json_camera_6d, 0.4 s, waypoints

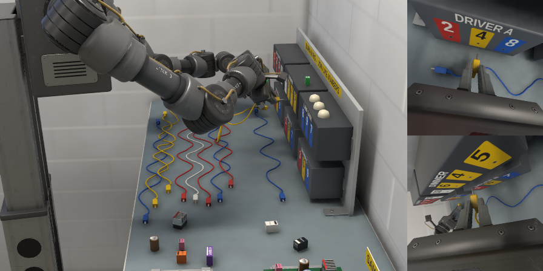R 215 -118 1782, 47 37 80, 3 90 -43, 13. L 209 -113 2101, 63 71 33, 2 41 -91, 13. Base. Camera 813, -2 -91 -41
{"right": {"position": [0.215, -0.118, 1.782], "rotation": [0.881, -0.225, -0.417, 0.027, 0.903, -0.429], "gripper": 0.013}, "left": {"position": [0.209, -0.113, 2.101], "rotation": [0.780, -0.579, -0.238, 0.022, 0.406, -0.914], "gripper": 0.013}, "base": [0.000, 0.000, 0.000]}

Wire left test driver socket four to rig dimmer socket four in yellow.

{"right": {"position": [0.240, -0.117, 1.781], "rotation": [0.886, -0.223, -0.407, 0.029, 0.902, -0.431], "gripper": 0.000}, "left": {"position": [0.232, -0.115, 2.105], "rotation": [0.780, -0.580, -0.235, 0.027, 0.406, -0.913], "gripper": 0.000}, "base": [0.000, 0.000, -0.001]}
